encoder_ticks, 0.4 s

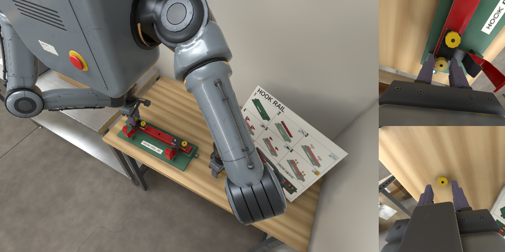R joints -49 45 -8 109 -30 -44 -11, 94 -361 54, 0 0 -100, 97 -26 0, 42. L joints -39 3 -30 109 44 -66 85, 136 126 68, 0 0 -100, -98 -20 0, 34. Torso joints 715. Base. Camera -300 -445 917, 51 30 -81, 50 -87 -1
1489,2561,1956,3289,1709,1543,1918,42,1600,2081,1707,3287,2554,1297,3018,34,715,0,0,2048

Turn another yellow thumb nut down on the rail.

1517,2546,1929,3247,1736,1552,1887,42,1600,2081,1707,3287,2554,1297,3018,0,715,0,0,2048
